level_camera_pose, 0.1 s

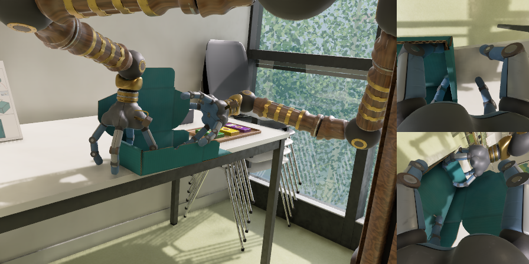R -34 276 1194, -79 22 -58, -62 -33 71, 195, tips 0 -109 179, 109 0 179, 0 108 179, -106 0 179. L -202 363 1027, -7 100 -6, -6 -6 -100, 112, tips 0 65 179, 69 2 179, -1 -67 179, -64 0 179. Base. Camera 1128, 2 24 97, 100 -6 0
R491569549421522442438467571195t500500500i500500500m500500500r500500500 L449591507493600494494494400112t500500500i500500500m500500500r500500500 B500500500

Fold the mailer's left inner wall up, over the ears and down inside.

R491571549421522442438468572195t500499500r459496477 L450594507490599491494490401094i486496501m503510501
